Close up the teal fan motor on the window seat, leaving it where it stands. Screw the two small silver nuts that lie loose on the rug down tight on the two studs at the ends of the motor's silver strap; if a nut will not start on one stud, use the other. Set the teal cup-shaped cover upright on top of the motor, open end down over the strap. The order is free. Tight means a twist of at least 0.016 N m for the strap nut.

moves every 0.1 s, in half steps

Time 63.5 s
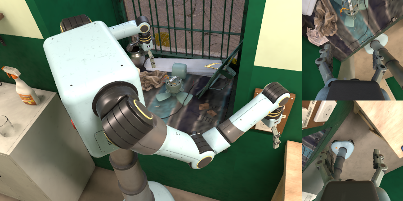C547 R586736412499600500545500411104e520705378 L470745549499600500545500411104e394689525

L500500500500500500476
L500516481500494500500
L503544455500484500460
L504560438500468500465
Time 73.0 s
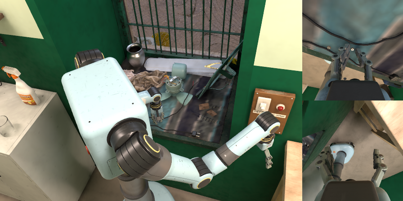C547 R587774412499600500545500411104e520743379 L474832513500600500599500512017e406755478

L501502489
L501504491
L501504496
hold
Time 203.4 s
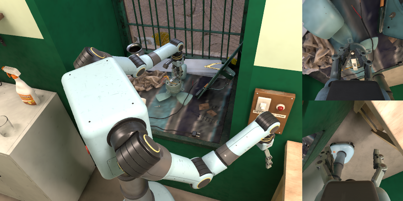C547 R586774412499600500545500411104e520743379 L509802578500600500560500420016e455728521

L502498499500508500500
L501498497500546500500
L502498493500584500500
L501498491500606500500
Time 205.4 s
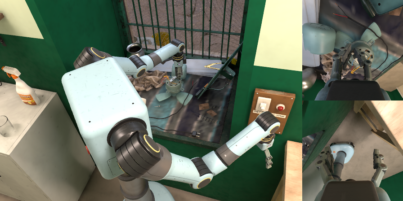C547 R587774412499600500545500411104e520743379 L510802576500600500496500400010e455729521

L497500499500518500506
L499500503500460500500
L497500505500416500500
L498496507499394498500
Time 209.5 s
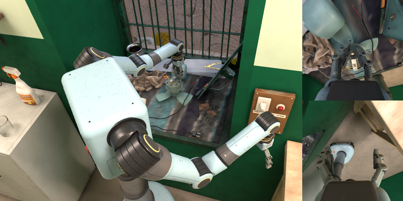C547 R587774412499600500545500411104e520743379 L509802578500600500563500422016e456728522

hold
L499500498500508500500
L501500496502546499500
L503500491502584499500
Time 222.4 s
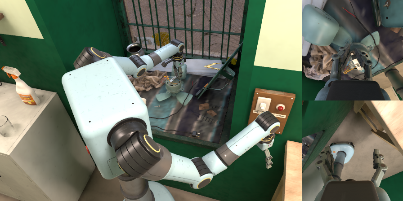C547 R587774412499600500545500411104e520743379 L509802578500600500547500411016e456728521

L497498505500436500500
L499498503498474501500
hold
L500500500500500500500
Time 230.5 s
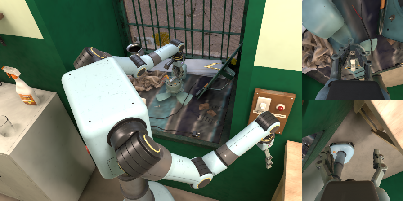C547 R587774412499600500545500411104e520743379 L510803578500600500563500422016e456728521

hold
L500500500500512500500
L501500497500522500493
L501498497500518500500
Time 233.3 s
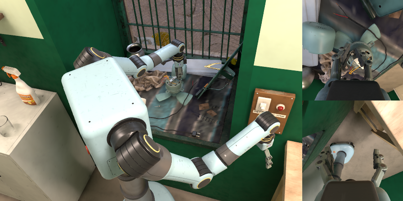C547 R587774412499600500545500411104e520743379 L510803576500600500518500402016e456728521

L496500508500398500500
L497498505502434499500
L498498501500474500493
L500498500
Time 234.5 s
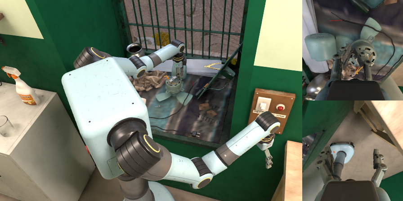C547 R587774412499600500545500411104e520743379 L510803576500600500484500401012e455729520

L499500504500416500500
L499498509500394500500
L496498508497398499500
L497498505499434498500
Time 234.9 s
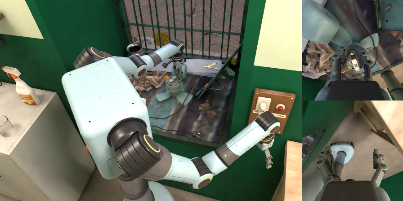C547 R587774412499600500545500411104e520743379 L510803577500600500551500414016e456728521

L499498503500474500493
hold
L502498499500508500500
L503498495500546500500
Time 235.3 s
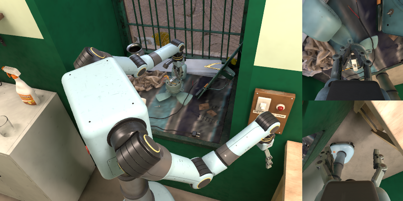C547 R587774412499600500545500411104e520743379 L510803577500600500551500414010e456728521

L502498493500584500500
L501498491502604499500
L500498492502602499500
L500498494500566500500
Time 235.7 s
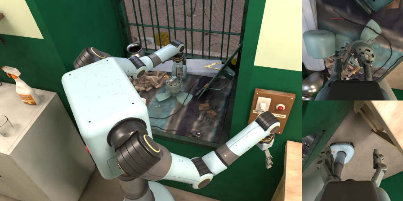C547 R587774412499600500545500411104e520743379 L510803576500600500484500401010e455729520

L499498498500518500506
L501498502500460500500
L498500507500416500500
L499500509498394501500
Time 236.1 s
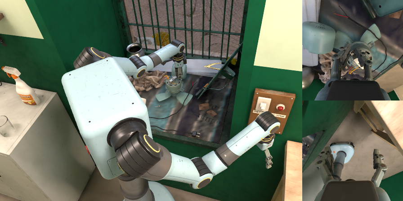C547 R587774412499600500545500411104e520743379 L510803576500600500519500402016e456729520

L497500509498398501500
L497498505500436500500
L498498501502474499493
hold
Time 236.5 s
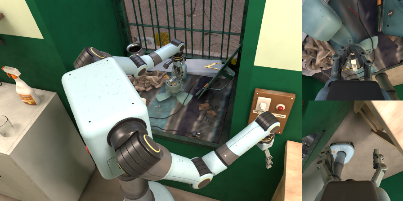C547 R587774412499600500545500411104e520743379 L510803577500600500555500417010e456728521

L499500498500508500500
L501500496500546500500
L502500493500584500500
L501500491500604500500
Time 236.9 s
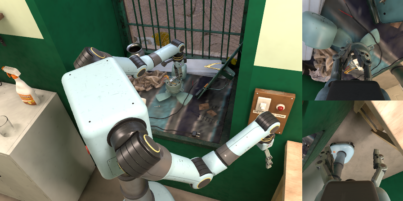C547 R587774412499600500545500411104e520743379 L510803577500600500518500402010e456728521

L500500492500602500500
L498500494500566500500
L499500498500518500506
L499500503500460500500
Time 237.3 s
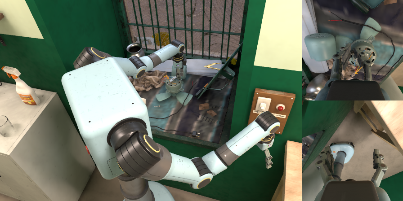C547 R587774412499600500545500411104e520743379 L510803576500600500484500401013e455729520

L500500506500416500500
L499498509500394500500
L498498507500398500500
L497498505500434500500
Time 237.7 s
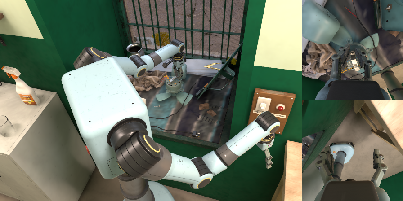C547 R587774412499600500545500411104e520743379 L510803577500600500551500414016e456728521

hold
hold
hold
L497498499499496498500
L496496499499492498493
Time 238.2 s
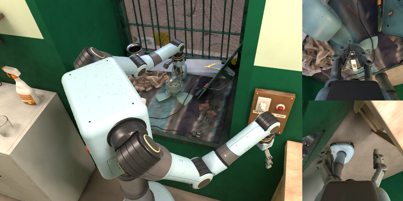C547 R587774412499600500545500411104e520743379 L510803577500600500556500417016e456728521

L496496501500494500500
L498498501500504500500
L501498496500544500500
L501498491501584502500
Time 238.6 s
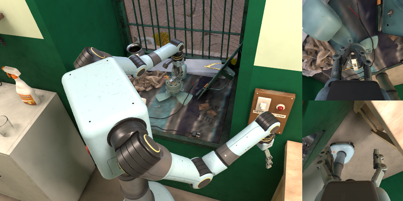C547 R587774412499600500545500411104e520743379 L510802577500600500548500412010e455728521

L501498491501604502500
L499498490500602500500
L498498494500566500500
L497498499500518500506
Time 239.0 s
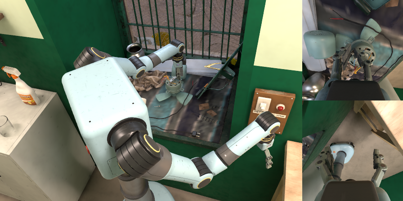C547 R587774412499600500545500411104e520743379 L510802576500600500487500401010e455729520

L499498503500460500500
L499498504500416500500
L498498507500394500500
L495500506498396501500
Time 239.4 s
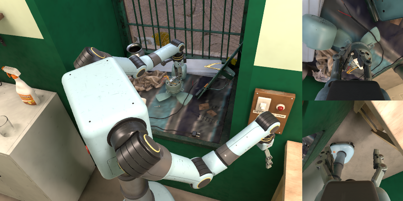C547 R587774412499600500545500411104e520743379 L510802577500600500532500405010e455728521

L495498504500434500500
L498498501500474500497
L500498500500496500493
L500500500500508500500
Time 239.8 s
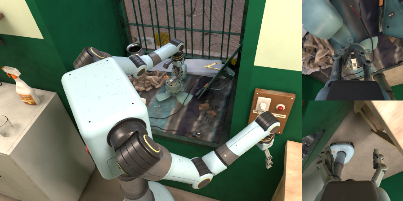C547 R586774412499600500545500411104e520743379 L509802578500600500558500419009e456728521

L503502495500544500500
L502502493500584500500
L501502491500606500500
L500502492500604500500
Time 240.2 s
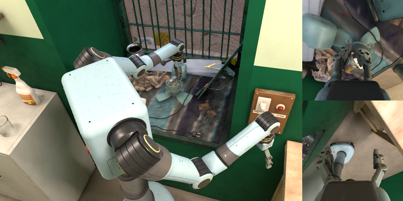C547 R587774412499600500545500411104e520743379 L510802577500600500513500401008e455729521

L500502492500568500500
L499502496500520500508
L499502503500462500500
L498502507500418500500
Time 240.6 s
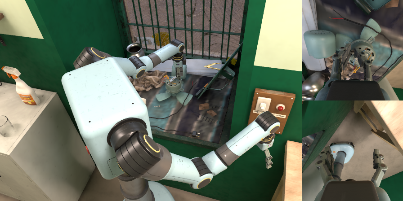C547 R587774412499600500545500411104e520743379 L510802576500600500496500400016e455729521

L498500507500396500500
L496498508499398498500
L497498505499434498500
L499500503500474500493
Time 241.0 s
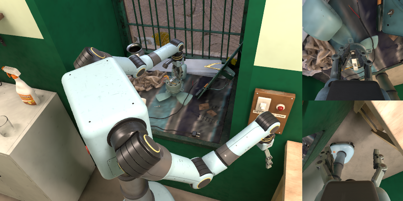C547 R587774412499600500545500411104e520743379 L509802578500600500557500418016e455728521

hold
L501498497500508500500
L503498495500546500497
L502498493500584500500
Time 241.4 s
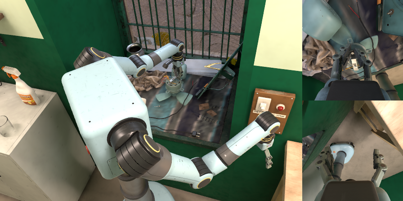C547 R587774412499600500545500411104e520743379 L510802577500600500548500412010e456728521

L501498491502604499500
L500498492502602499500
L498498494500566500500
L499498498500518500507
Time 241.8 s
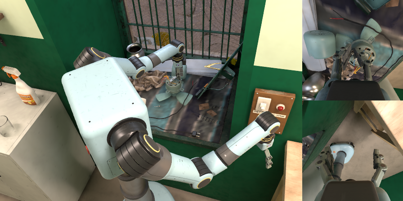C547 R587774412499600500545500411104e520743379 L510802576501600500488500401009e454730520

L499498503500460500500
L498498507500416500500
L499500509498394501500
L498500507498398501500
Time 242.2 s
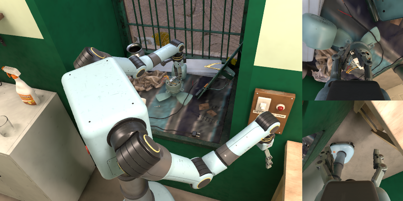C547 R587774412499600500545500411104e520743379 L510802577500600500532500405016e455728521

L497498505500434500500
L499498503500474500493
hold
L501500497500508500500
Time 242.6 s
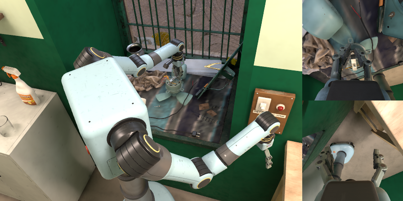C547 R587774412499600500545500411104e520743379 L509802578500600500559500419010e456727521

L501500496502546499497
L502498493502584499500
L500498492500604500500
L499498490500602500500
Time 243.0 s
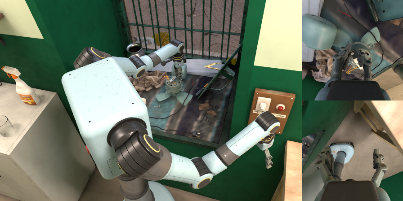C547 R587774412499600500545500411104e520743379 L510802577500600500513500401009e455729521

L498498494500566500500
L499498496500518500507
L499498503500460500500
L499500504500416500500
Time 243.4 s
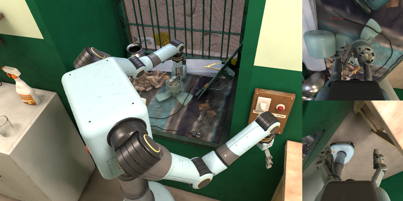C547 R587774412499600500545500411104e520743379 L510802576500600500495500400016e455729520

L499500509498396501500
L498500507498398501500
L497498505500434500500
L498498501502474499493
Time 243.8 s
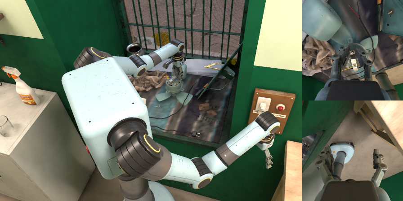C547 R587774412499600500545500411104e520743379 L509802577500600500557500418016e456728521

hold
L500500500500508500500
L501502497500546500500
L502502493500584500500
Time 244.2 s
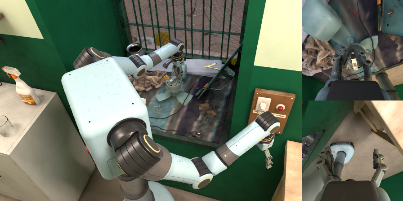C547 R587774412499600500545500411104e520743379 L510802578500600500554500416009e456728521

L501502489500606500497
L499502490501604502500
L498502494501568502503
L497502497500520500510
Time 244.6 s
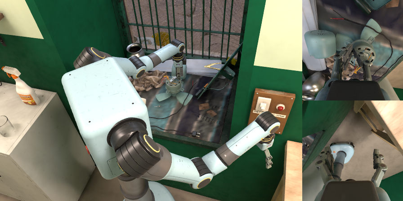C547 R587774412499600500545500411104e520743379 L510802576500600500485500401003e455729520

L498502501500460500500
L497502505500416500500
L499500509497396499500
L497498509497398499500
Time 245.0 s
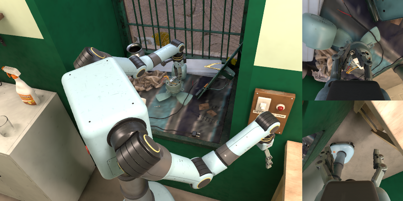C547 R587774412499600500545500411104e520743379 L510802577500600500532500405016e455728521

L497498505500434500500
L500498500502474499500
hold
hold
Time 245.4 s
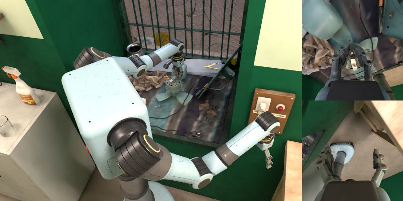C547 R587774412499600500545500411104e520743379 L510802577500600500559500419016e455728521

L498500501
hold
hold
hold
L498498501500496500500
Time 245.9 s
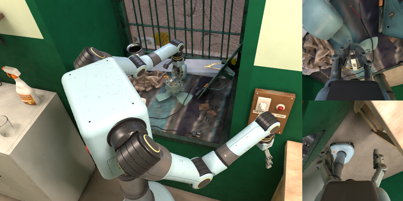C547 R587774412499600500545500411104e520743379 L509802578500600500558500419016e455728521

L496498501500490500493
hold
L497500499500504500500
L501500496500544500500
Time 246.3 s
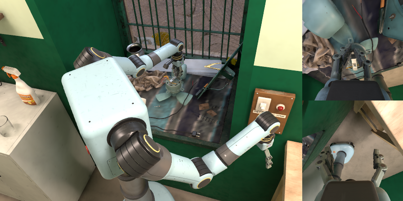C547 R587774412499600500545500411104e520743379 L509802578500600501561500420008e455728521

L502502493500584500500
L503502491501604502500
L501502489501602502500
L500502492500568500500
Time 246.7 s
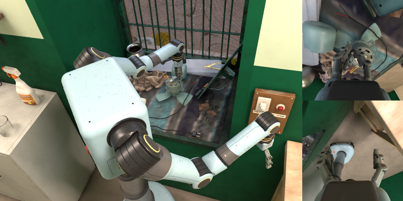C547 R587774412499600500545500411104e520743379 L510802576500600500500500400008e455729521

L499502496500520500508
L499502503498460501500
L498502507498416501500
L497498509500396500500
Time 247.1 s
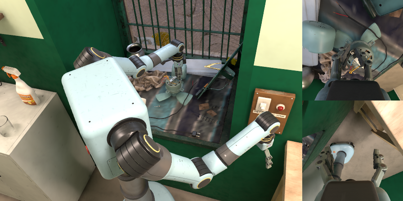C547 R587774412499600500545500411104e520743379 L510802577500600500518500402016e455728521

L496498508500398500500
L497498503499434498500
L499498503499474498493
hold
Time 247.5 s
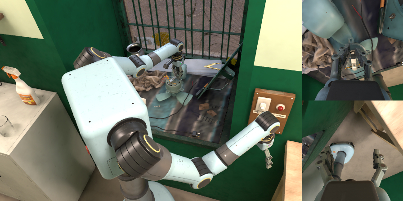C547 R587774412499600500545500411104e520743379 L509802578500600500562500422016e455728521

L499500498500508500500
L503500495500546500500
L503502491501584502500
L503502489503606501500
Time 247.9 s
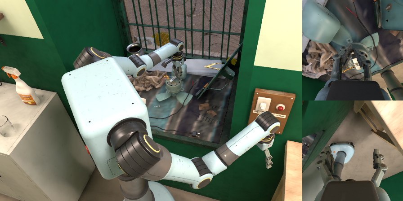C547 R587774412499600500545500411104e520743379 L509802577500600500537500407008e455728521

L501502489502604499500
L498502492500568500500
L497502497498520501508
L499502503498462501500
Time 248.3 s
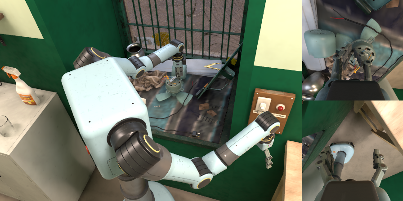C547 R587774412499600500545500411104e520743379 L510802576500600500490500401010e455729520

L497502505500418500500
L498500507500396500500
L496498508500398500500
L497498505500434500500
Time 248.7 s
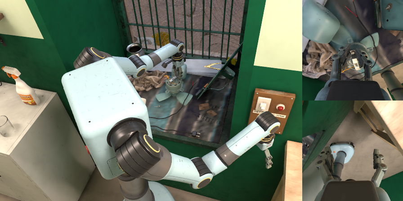C547 R587774412499600500545500411104e520743379 L509802577500600500552500415016e455728521

L499500503500474500493
hold
L500498500500508500500
L503498495500544500500
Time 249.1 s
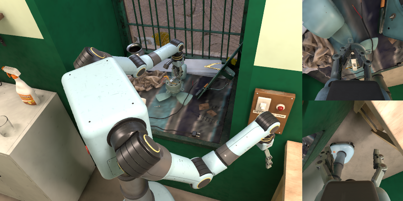C547 R587774412499600500545500411104e520743379 L509802578500600500561500420010e456728521

L504498492500584500500
L503498491500604500500
L501498491500602500500
L500498494500566500500
